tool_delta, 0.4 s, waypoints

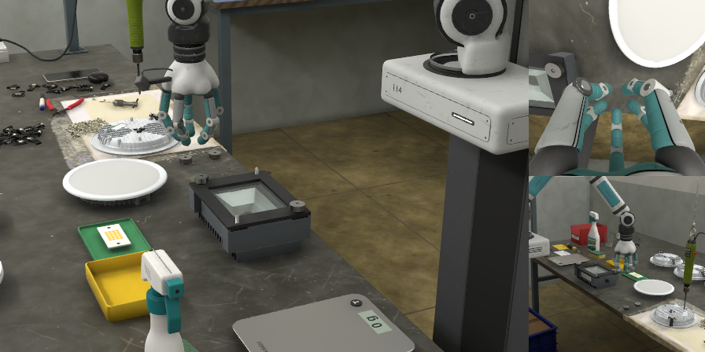R -139 591 1592, 0 100 0, 39 0 92, 34, tips 0 -25 146, 24 -7 146, 15 20 147, -15 20 146, -23 -8 146. Camera 716, 0 39 92, 100 0 0

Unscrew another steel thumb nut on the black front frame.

R456435496501500562499t500500500i499499500m500500500r500500500l500500500
